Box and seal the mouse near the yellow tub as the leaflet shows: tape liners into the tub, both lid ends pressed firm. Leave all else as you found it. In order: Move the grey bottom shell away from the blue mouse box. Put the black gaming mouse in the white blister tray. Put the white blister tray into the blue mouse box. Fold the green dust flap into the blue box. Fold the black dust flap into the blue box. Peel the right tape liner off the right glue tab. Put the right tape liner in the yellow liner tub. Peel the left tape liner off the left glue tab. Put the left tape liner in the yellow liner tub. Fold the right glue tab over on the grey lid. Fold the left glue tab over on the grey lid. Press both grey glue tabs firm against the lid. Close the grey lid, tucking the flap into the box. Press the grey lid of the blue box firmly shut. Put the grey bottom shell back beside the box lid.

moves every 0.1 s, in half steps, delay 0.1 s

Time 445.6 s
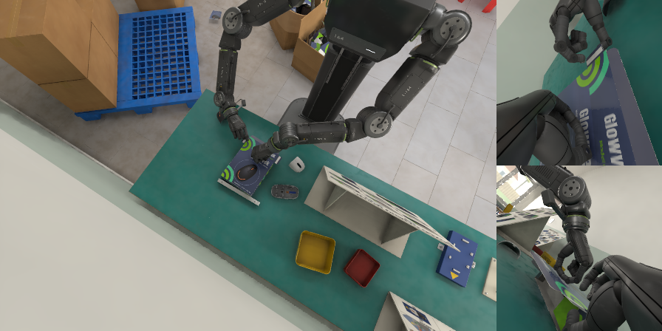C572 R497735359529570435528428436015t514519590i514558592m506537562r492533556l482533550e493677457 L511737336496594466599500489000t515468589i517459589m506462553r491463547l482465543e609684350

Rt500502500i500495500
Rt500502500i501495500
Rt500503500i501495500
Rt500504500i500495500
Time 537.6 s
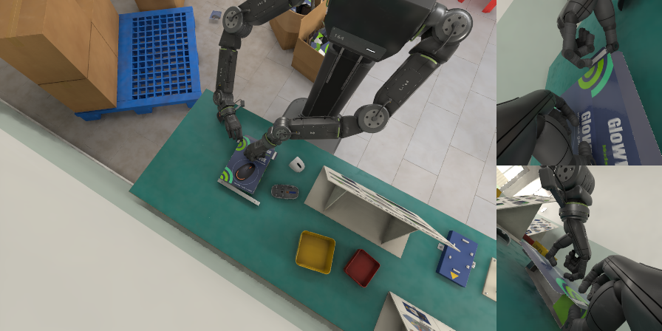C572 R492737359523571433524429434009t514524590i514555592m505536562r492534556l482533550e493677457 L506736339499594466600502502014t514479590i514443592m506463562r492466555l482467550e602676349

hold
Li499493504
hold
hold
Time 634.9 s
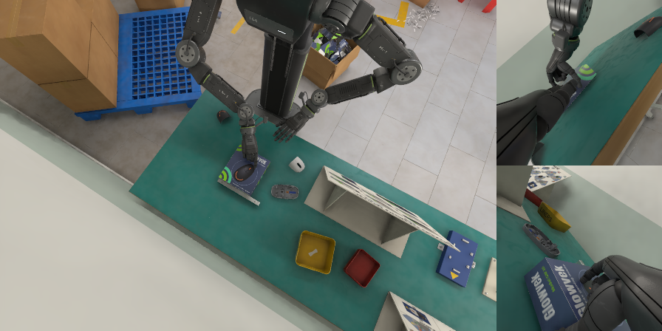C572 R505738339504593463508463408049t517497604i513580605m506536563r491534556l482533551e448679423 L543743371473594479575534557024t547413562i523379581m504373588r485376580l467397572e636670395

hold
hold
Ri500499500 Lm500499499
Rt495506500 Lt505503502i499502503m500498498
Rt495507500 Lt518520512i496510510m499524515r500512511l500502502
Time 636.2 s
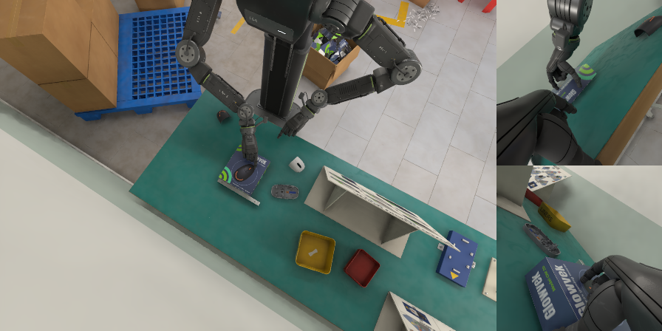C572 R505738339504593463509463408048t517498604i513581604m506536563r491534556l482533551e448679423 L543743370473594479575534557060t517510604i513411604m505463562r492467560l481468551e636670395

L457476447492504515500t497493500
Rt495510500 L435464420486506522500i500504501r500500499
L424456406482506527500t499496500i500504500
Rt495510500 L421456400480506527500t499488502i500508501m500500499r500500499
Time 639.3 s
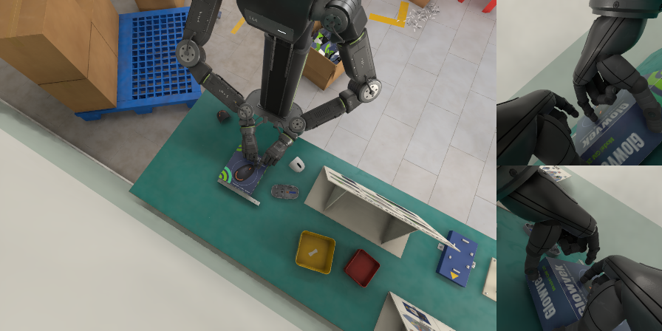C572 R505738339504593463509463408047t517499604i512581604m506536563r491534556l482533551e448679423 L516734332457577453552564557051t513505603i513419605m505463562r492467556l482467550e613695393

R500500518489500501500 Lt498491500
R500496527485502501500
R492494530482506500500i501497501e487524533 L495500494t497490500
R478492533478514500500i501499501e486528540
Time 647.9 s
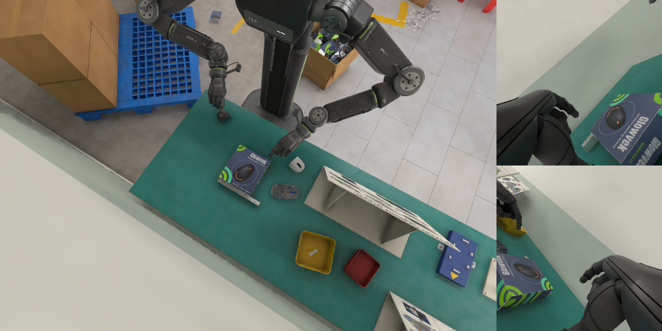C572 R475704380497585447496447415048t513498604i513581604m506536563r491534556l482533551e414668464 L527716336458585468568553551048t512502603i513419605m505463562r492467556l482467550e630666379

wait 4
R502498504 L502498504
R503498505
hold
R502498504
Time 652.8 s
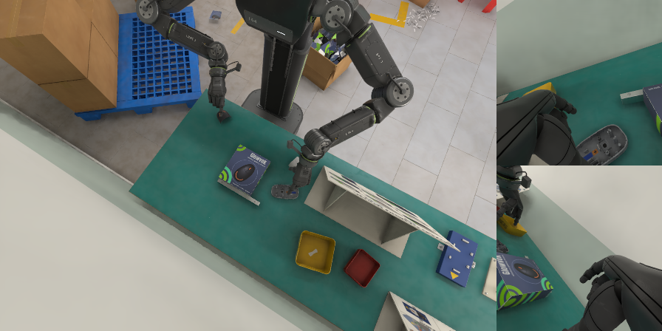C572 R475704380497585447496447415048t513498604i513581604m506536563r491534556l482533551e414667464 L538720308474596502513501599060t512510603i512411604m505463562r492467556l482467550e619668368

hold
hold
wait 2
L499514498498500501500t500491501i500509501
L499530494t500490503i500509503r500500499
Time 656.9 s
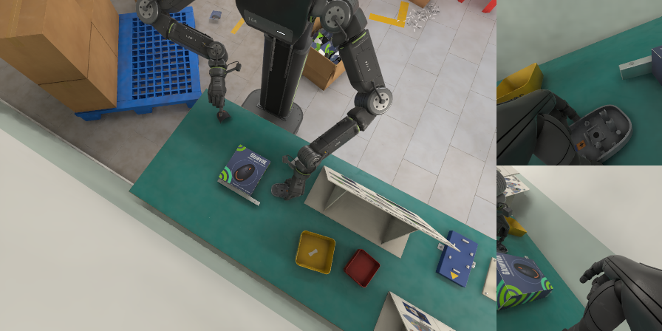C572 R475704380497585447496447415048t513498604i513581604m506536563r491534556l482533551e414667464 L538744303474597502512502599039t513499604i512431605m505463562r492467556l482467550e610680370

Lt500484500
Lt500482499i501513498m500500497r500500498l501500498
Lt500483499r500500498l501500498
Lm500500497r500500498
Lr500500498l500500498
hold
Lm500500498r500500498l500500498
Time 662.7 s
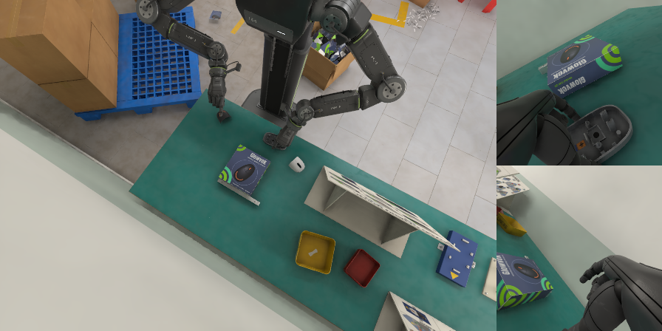C572 R475704380497585447496447415048t513498604i513581604m506536563r491534556l482533551e414667464 L531744360476596512548501588044t513501604i513427605m505462553r492465547l482465543e624678382

Lt500501500m500501506l500501505
Lt500498500m500500505
Lr500500502
Lm500500502l500500501
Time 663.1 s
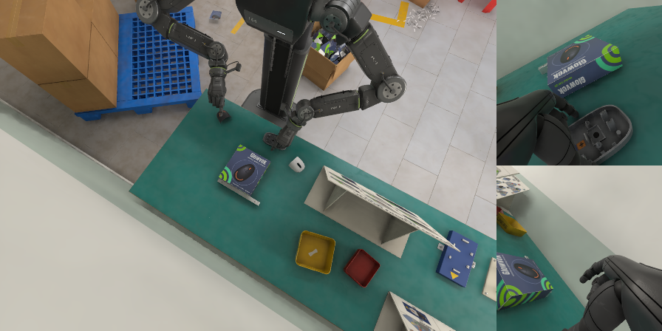C572 R475704380497585447496447415048t513498604i513581604m506536563r491534556l482533551e414667464 L531744360476596512548501588050t513504604i513418605m505463560r492466552l482467548e624678382

Lr500500502l500500501
hold
L501490502498500501500r500500502
L501474502l501501501
L501452502
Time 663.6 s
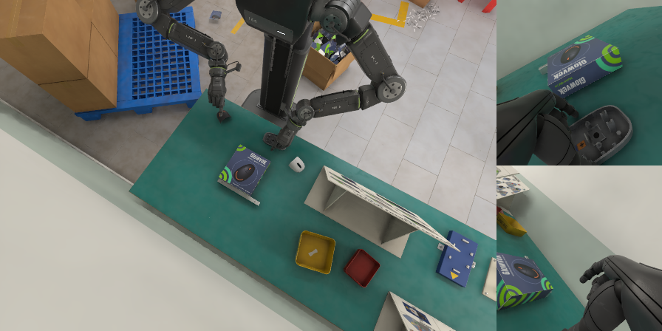C572 R475704380497585447496447415048t513498604i513581604m506536563r491534556l482533551e414667464 L531743360476596511548502588049t513503604i513418605m505463562r492466555l482467549e625678382

L499430503
L501408502497502499500
L503394501496504500500
L506392499491510500500
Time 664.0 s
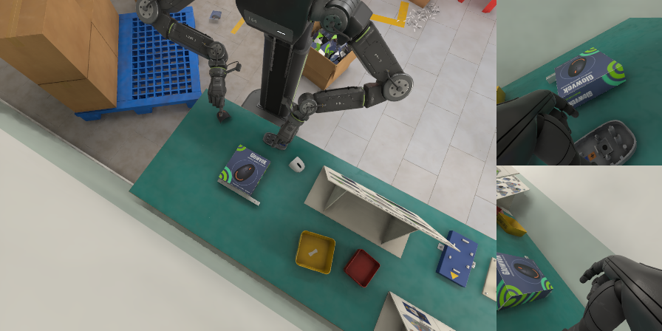C572 R475704380497585447496447415048t513498604i513581604m506536563r491534556l482533551e414667464 L531732360476597510548503588049t513503604i513418605m505463562r492466556l482468550e626673380

L513398496482518500500
L515422495478520500500
L513454496482516500500
L505480497
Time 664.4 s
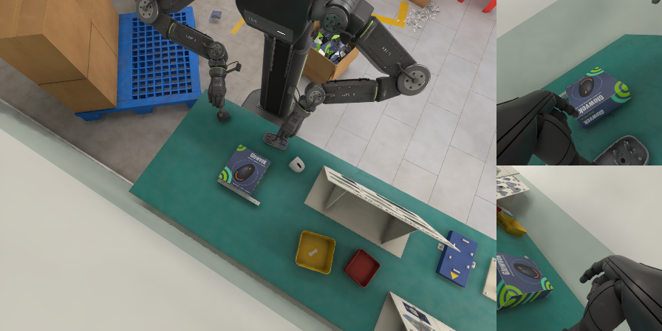C572 R475704380497585447496447415048t513498604i513581604m506536563r491534556l482533551e414667464 L533716359477597503556511582049t513503604i513418605m505463562r492466556l482468550e630661376

hold
hold
L501500502
hold
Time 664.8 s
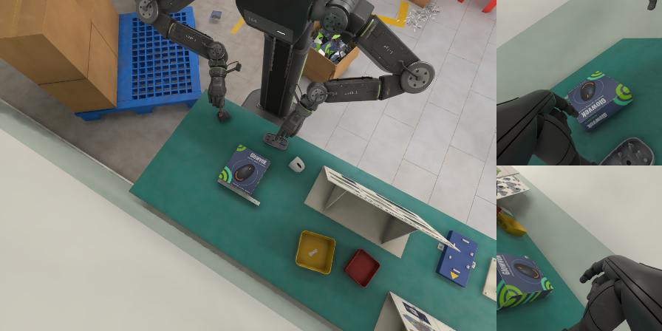C572 R475704380497585447496447415048t513498604i513581604m506536563r491534556l482533551e414667464 L534715358477597501557512581049t513503604i513418605m505463562r492466556l482468550e631657376

hold
hold
hold
hold
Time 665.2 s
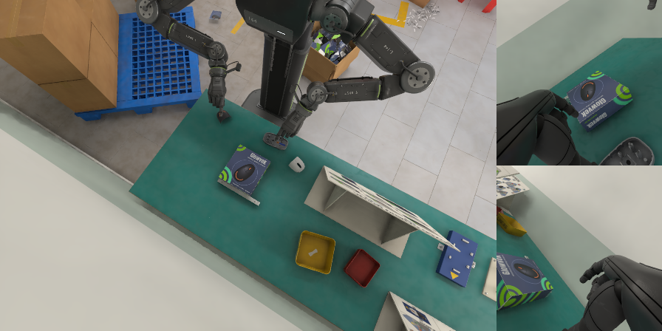C572 R475704380497585447496447415048t513498604i513581604m506536563r491534556l482533551e414667464 L534715359477597501557512581049t513503604i513418605m505463562r492466556l482468550e631657376

hold
hold
hold
hold
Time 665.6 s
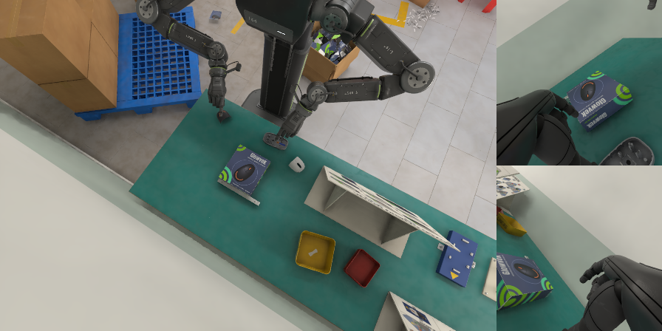C572 R475704380497585447496447415048t513498604i513581604m506536563r491534556l482533551e414667464 L534715358477597501557512581049t513503604i513418605m505463562r492466556l482468550e631657376

done
